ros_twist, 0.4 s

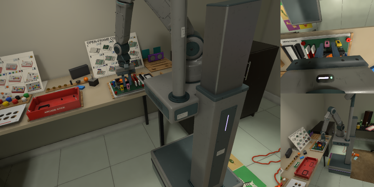R 305 296 72, 0 0 -100, 3 100 0, 26. Base. Camera -582 492 544, 81 -25 -52, -35 -93 -11

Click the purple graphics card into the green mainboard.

twist: {linear: {x: 0.040, y: -0.040, z: 0.110}, angular: {x: -0.01, y: -0.01, z: 0.16}}
gripper: {position: 0.033}
cmd_vel: {linear: {x: 0.000, y: 0.000}, angular: {z: 0.000}}
